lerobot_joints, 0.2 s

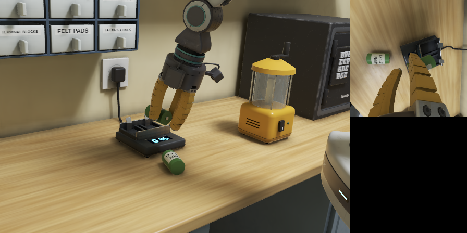R joints 24 37 115 12 -69, 477 -181 84, 26 -11 -96, 68 -68 27, 36. Torso joints 528. Camera 400 664 371, 6 -95 -31, -99 -9 6
{"j1.pos": 23.5, "j2.pos": 36.7, "j3.pos": 115.0, "j4.pos": 11.8, "j5.pos": -69.4, "grip.pos": 36, "t1.pos": 527.8}

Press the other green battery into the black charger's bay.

{"j1.pos": 22.4, "j2.pos": 38.9, "j3.pos": 109.8, "j4.pos": 13.4, "j5.pos": -68.2, "grip.pos": 3, "t1.pos": 527.9}
